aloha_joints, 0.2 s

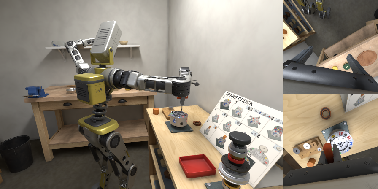R joints 62 85 -56 110 91 -97 -102, 357 -416 164, -1 2 -100, -81 -59 0, 15. L joints -3 131 29 102 136 -100 29, 331 316 410, 0 0 -100, 0 100 0, 110. Torso joints 437. Base. Camera -552 -799 509, 74 60 -28, 62 -78 -3
[-0.054, 2.294, 0.514, 1.779, 2.382, -1.749, 0.503, 1.00, 1.074, 1.491, -0.973, 1.921, 1.591, -1.687, -1.777, 0.14, 0.437, 0.000, 0.000, 0.000]

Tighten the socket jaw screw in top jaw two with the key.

[-0.055, 2.296, 0.514, 1.777, 2.382, -1.749, 0.503, 1.00, 1.055, 1.496, -0.961, 1.925, 1.593, -1.672, -1.240, 0.00, 0.437, 0.000, 0.000, 0.000]
